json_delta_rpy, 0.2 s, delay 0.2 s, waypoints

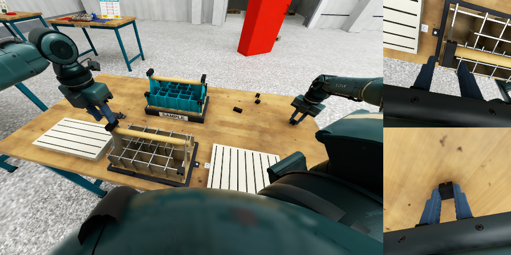R 297 -727 25, 0 0 -100, -99 -13 0, 21. L 507 82 206, 1 -1 -100, -63 -78 0, 37. Base. Head -26 48. Camera 100 -35 506, 60 -30 -74, -44 -90 0

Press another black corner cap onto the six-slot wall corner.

{"right": {"position": {"x": 0.0, "y": -0.1, "z": 10.0}, "rotation": {"roll": -0.3, "pitch": -0.1, "yaw": 0.5}, "grip": 0.00}, "left": {"position": {"x": -43.7, "y": 71.1, "z": 27.5}, "rotation": {"roll": 0.6, "pitch": 0.3, "yaw": 0.0}, "grip": 0.84}, "base": {"forward": -0.3, "left": -0.2, "turn_left": 0.0}}
